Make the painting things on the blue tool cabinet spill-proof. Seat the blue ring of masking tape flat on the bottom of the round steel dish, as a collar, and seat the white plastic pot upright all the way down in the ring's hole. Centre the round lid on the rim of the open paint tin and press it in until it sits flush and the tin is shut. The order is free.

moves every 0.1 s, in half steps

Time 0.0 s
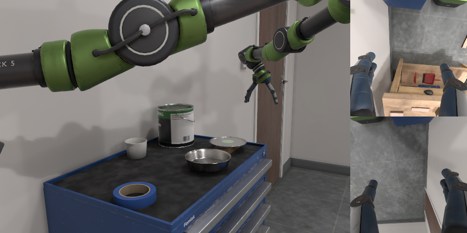C513 R612569638500600500417500556126t500425646i512574647m488574647e619497566 L422569355500600500583500444126t500575645i512426647m488426647e492497376

R503498494 L506498500t500499500i500501500m500501500
L504500504500504500500t500491500i500509500m500509500
L501502513500512500500t500488500i500512500m500512500
L499508524501522499500t500489500i500511500m500511500
R503498497 L496514538501532499500t500489500i500511500m500511500
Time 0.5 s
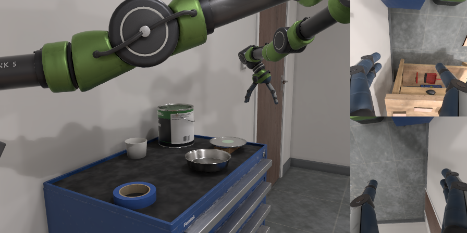C513 R612568638500600500417500556126t500425646i512574647m488574647e619498565 L421569357500600500580500440110t500564646i512437647m488437647e492498377

L497520548500540497500t500489500i500511500m500511500
L498524557500546497500t500489500i500511500m500511500
L502526564500548497500t500489500i500511500m500511500
L508526569501550499500t500489500i500511500m500511500
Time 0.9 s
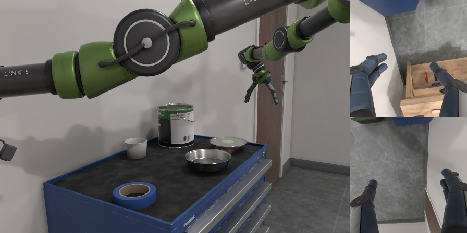C513 R612569638500600500417500556126t500425646i512574647m488574647e619497566 L420572364502600500566499425088t500553646i512448647m488448647e493502383

L517524573500550500500t500489500i500511500m500511500
L526522576500550500500t500489500i500511500m500511500
L533518580500550500500t500489500i500512500m500512500
L542514583500550500500t500488500i500512500m500512500
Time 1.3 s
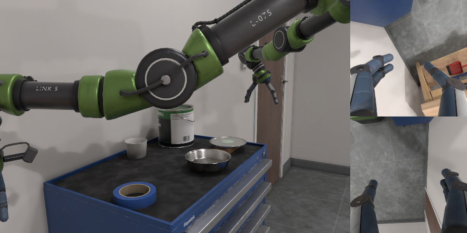C513 R612569638500600500417500556126t500425646i512574647m488574647e619497566 L423577378503600500540499408058t500538646i512463647m488463647e502517391

L551512587500552500500t500488500i500512500m500512500
L559508592500552500500t500495499i500504499m500504499
L566506593500552500500t500486496i500511497m500511497
L571502596501550501500t500495499i500503499m500503499
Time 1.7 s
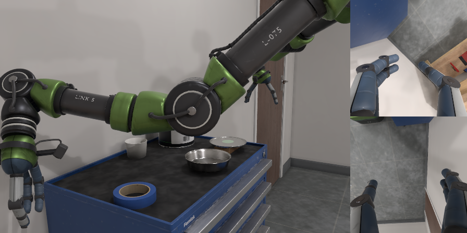C513 R612569638500600500417500556126t500425646i512574647m488574647e619497566 L432579393502600499511498401037t500527645i512473646m488473646e514532398

L577502598501550501500t500488497i500509498m500509498
L581500600501550501500t500503501i500498501m500498501
L584498603500550500500t500505501
L586498604501550499500
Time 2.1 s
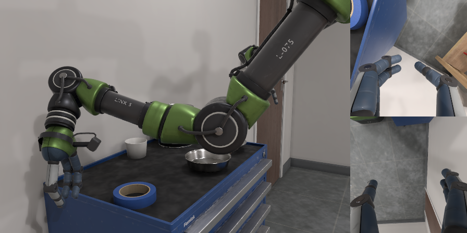C513 R612569639500600500417500556126t500425646i512574647m488574647e619497566 L445579409500600498483499401029t500523644i512477646m488477646e528542403

L587498603503550500500t500504501
L588498601503550500500t500501501
R501496493 L588498601503550500500
L587500600501552499500
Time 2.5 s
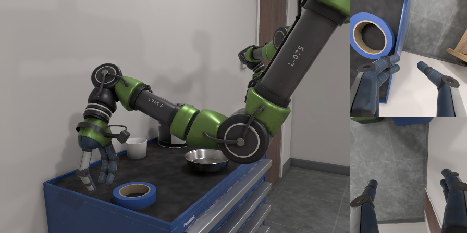C513 R612569639500600500417500556126t500425646i512574647m488574647e619497566 L459578427500600499456499410034t500526645i512475646m488475646e541548407

L583502593501548499500
L575502583501544499500
L561504566503536500500
L546504551503528500500
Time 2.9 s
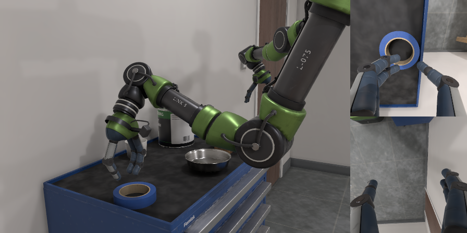C513 R612569639500600500417500556126t500425646i512574647m488574647e619497566 L470579440500600499436499423034t500526646i512475646m488475646e550552408

L530504530503520500500
L516500515
hold
hold
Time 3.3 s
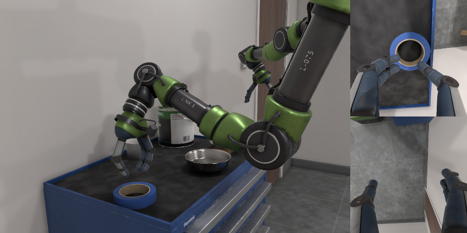C513 R612569638500600500417500556126t500425646i512574647m488574647e619497566 L475579445500600500428500430034t500526646i512475646m488475646e553552408

hold
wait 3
L501500493
hold
hold
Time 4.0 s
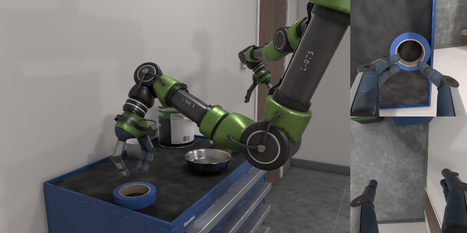C513 R612569638500600500417500556126t500425646i512574647m488574647e619497566 L475579445500600500428500430034t500526646i512475646m488475646e553553408

hold
hold
L500512494
L500528492
L499542490499500499500
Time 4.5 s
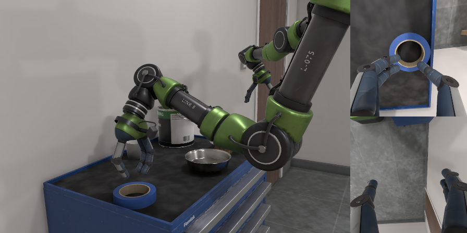C513 R612569638500600500417500556126t500425646i512574647m488574647e619497566 L475581445500600500428500430034t500526646i512475646m488475646e554553407

L500550492
L499548493
L501546496
L501536496
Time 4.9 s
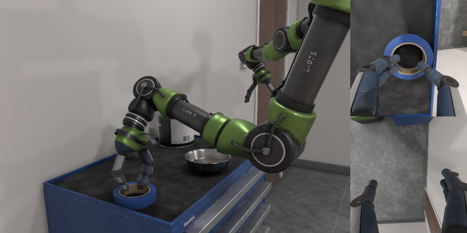C513 R612569638500600500417500556126t500425646i512574647m488574647e619497566 L475589444501600500428500430034t500526646i512475646m488475646e555553406

L501526496
L500514497
L500506497
hold
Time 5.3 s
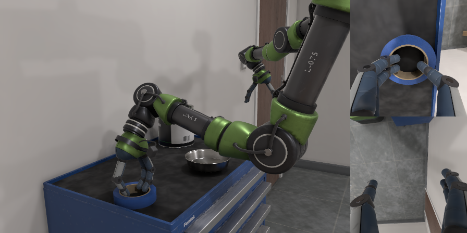C513 R612569638500600500417500556126t500425646i512574647m488574647e619497566 L475592444500600500428500430034t500526646i512475646m488475646e556554406

Lm500500501
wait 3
Lt500505500i500495501m500494500
Lm500492500
Lt500505500
Lt500506500i500495500m500493500
Li500495500m500493500
Lt500507500i500494500m500492500
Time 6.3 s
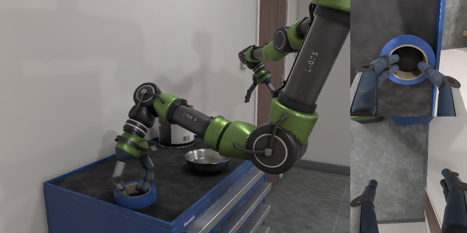C513 R612569638500600500417500556126t500425646i512574647m488574647e619497566 L475592444500600500428500430038t500528644i512472646m488472645e556554406

Lt500508501m500492501
Lt500509501i500494501
L501498499i500493501m500492502
L500494497t500510502m500491502
L503482500500502500500t500510502i500493501
L507470504500506500500t500510502i500493501
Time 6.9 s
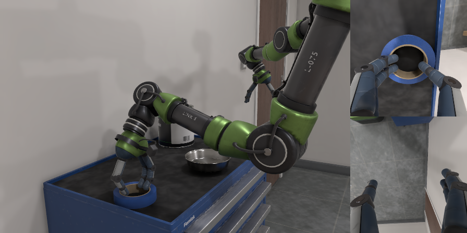C513 R612569638500600500417500556126t500425646i512574647m488574647e619497566 L475591444501600500428500430041t500529645i512471646m488471646e555554406

L523456517500514503500t500510501i500493501m500491501
L541448535500524503500t500510501
L563446556500534500500
L577448573500538500500t500511501
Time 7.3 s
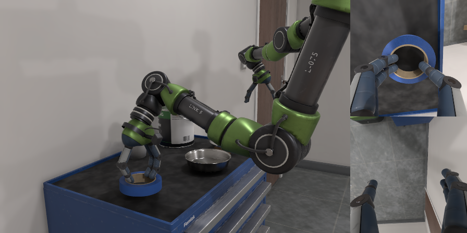C513 R612569638500600500417500556126t500425646i512574647m488574647e619497566 L480584449500600500421499439042t500530645i512471646m488471646e558554406

L588456584500540500500i500492501m500490501
L592464588500540500500i500492502
L595472591501540499500t500512501
L595476591501540499500
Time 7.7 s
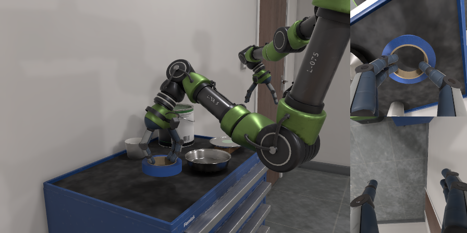C513 R612569639500600500417500556126t500425646i512574647m488574647e619497566 L493578461499600499410499456042t500530645i512471646m488471646e562555409

L597480593501540499500i500491501
L598484591501538499500t500513501m500489501
L598490591501538499500
L598496591501540499500
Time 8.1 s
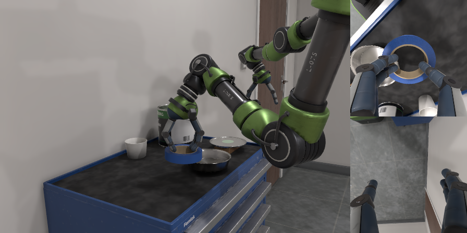C513 R612569638500600500417500556126t500425646i512574647m488574647e619497566 L511575479499600500402499479042t500530645i512471647m488471646e566554413

L592504588501538499500t500514501i500490501
L583512579501536499500
L567518563501530499500m500488502
L551520545501522499500t500515501
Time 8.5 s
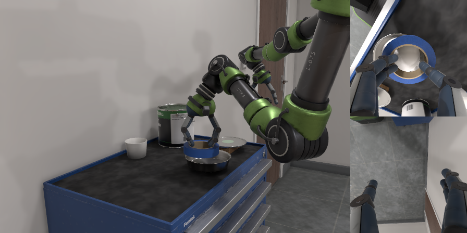C513 R612569639500600500417500556126t500425646i512574647m488574647e619497566 L525576492500600499400500500042t500530645i512471647m488471646e569553417

L531514528503514500500i500489501
L517508514m500487501
hold
L503500497500502500500t500516501
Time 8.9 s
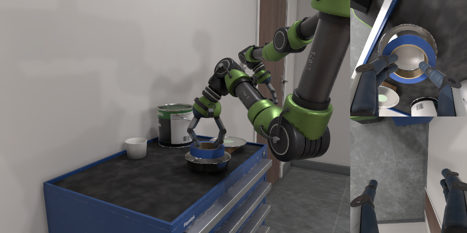C513 R612569639500600500417500556126t500425646i512574647m488574647e619497566 L529579496500600500400500506042t500530645i512471647m488471647e570553417

Li500488501
L501498496i500488501m500486501
Lt500517500i500488500
Lm500486500
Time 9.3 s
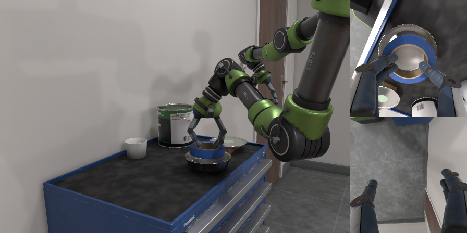C513 R612569639500600500417500556126t500425646i512574647m488574647e619497566 L529579496500600500400500506042t500530645i512471647m488471647e570553417

L503504497t500517501i500487500
L504510496501500499500t500517501
L504522496t500517501i500486501m500484501
L501530496
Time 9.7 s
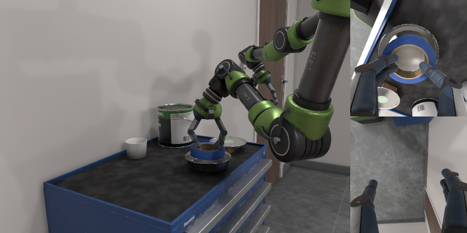C513 R612569639500600500417500556126t500425646i512574647m488574647e619497566 L529580496500600500400500506042t500531645i512472646m488472646e571554417

L501534496i500485501
L500532497t500518501m500483501
L500526497
L500520497i500484502
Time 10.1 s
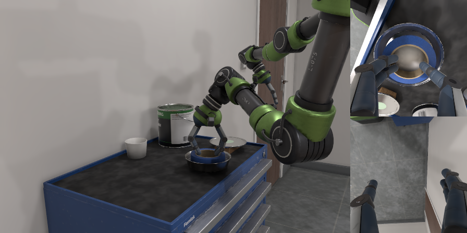C513 R612569639500600500417500556126t500425646i512574647m488574647e619497566 L529585496500600500400500506042t500531645i512471646m488471646e571554415

L500512497m500482502
L501508496
Li500483502
Lt500519502m500482502
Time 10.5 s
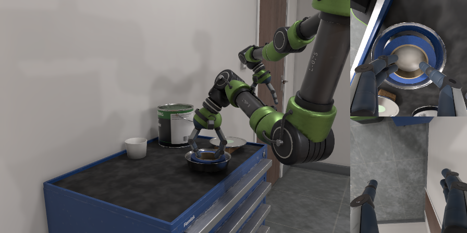C513 R612569639500600500417500556126t500425646i512574647m488574647e619497566 L529587496500600501400500506042t500530645i512471646m488471646e571554415

Lt500520502
Lm500481501
Li500483502
Li500482502
Lt500500501i500500501m500500501
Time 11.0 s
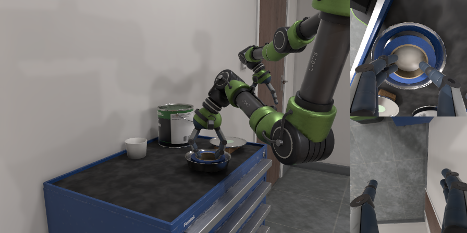C513 R612569638500600500417500556126t500425646i512574647m488574647e619497566 L529587496501600500400501506042t500530646i512471647m488471647e571554415

Lt500497499i500503500m500504500
Lt500498499i500501500m500501500
Lt500488496i500508498m500508498
Lt500480493i500514496m500514496
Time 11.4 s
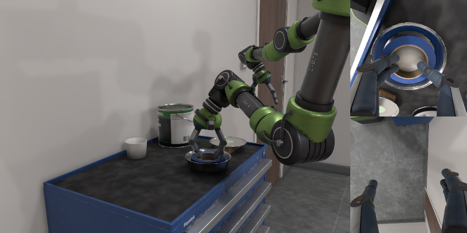C513 R612569639500600500417500556126t500425646i512574647m488574647e619497566 L529588496500600500400500506031t500523644i512476646m488476646e571554414

Lt500475490i500519494m500519494
Lt500484494i500513496m500513496
Lt500514506i500492503m500492503
hold
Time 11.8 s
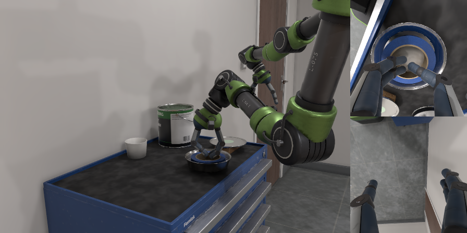C513 R612569639500600500417500556126t500425646i512574647m488574647e619497566 L529588496500600500400500506011t500513642i512485644m488485644e571554414

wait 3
Lt500501500
hold
hold
L499478499t500508500i500492500m500491500
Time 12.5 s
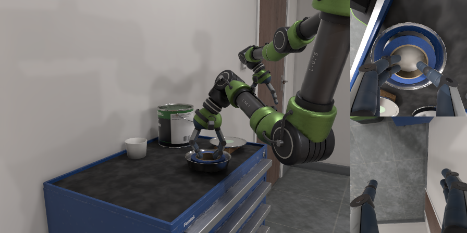C513 R612569639500600500417500556126t500425646i512574647m488574647e619497566 L529588496500600500400500506031t500525646i512477646m488477646e571554414

L492458503500504500500t500516500i500483500m500483500
L466440517500512500500t500523500i500476500m500476500
L437438533500522500500t500527500i500473500m500473500
L406446550500528500500t500521500i500478500m500478500
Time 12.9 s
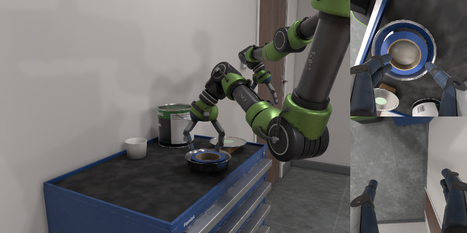C513 R612569638500600500417500556126t500425646i512574647m488574647e619497566 L525580499500600500401500512076t500547646i512454647m488454647e569553419

L387456560500532500500
L375468567500532500500
L370474569501532501500
L370480569501532501500
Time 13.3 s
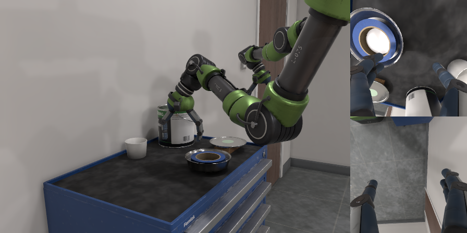C513 R612569639500600500417500556126t500425646i512574647m488574647e619497566 L506575510501600499404501529101t500559646i512441647m488441647e559546431

L370484569501530501500
L370488569501530501500
L370492569501530501500
L380494564503528503500
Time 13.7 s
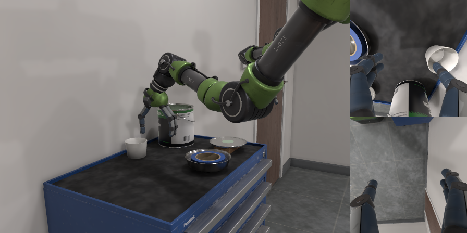C513 R612569639500600500417500556126t500425646i512574647m488574647e619497565 L487573520501600499410501543101t500559646i512441647m488441647e546534442

L393498557503526503500
L417500544504522501500
L438500532503516500500
L465500516503510500500
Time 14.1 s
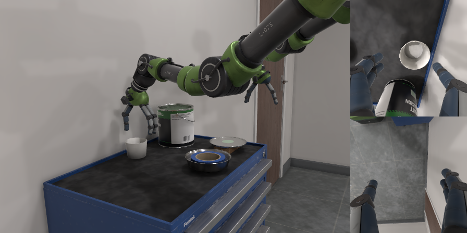C513 R612569639500600500417500556126t500425646i512574647m488574647e619498565 L469573531500600499418501557102t500559646i512441647m488441647e535520450

L483498506
L496500499501502501500
hold
hold
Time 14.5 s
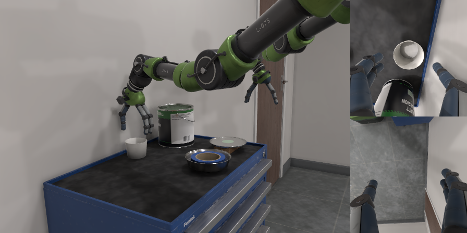C513 R612569639500600500417500556126t500425646i512574647m488574647e619498565 L467573532500600500419500558102t500559646i512441647m488441647e533517451

hold
L503508497
L503520497
L503532497
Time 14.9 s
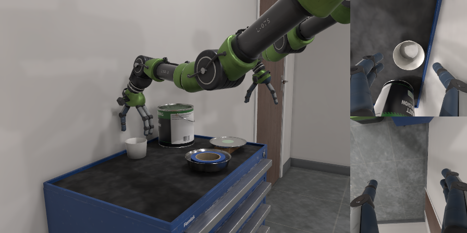C513 R612569639500600500417500556126t500425646i512574647m488574647e619497565 L467574532500600500419500558102t500559646i512441647m488441647e533517451

L501536496
L501540496
L501540496
L501538496
